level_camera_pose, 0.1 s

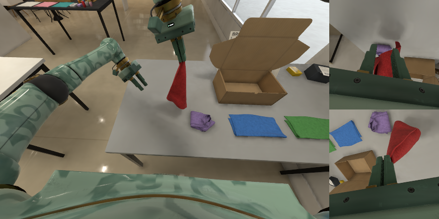R 60 213 359, 36 93 -6, -91 37 18, 3. L -115 417 430, 57 76 -30, 43 2 90, 29. Base. Head 3 56. Camera 578, 0 83 56, 100 0 0
R515553340536593494409537518003 L471604358557576470543502590029 B500500500 E500500

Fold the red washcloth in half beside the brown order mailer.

R515553340537593494409537518000
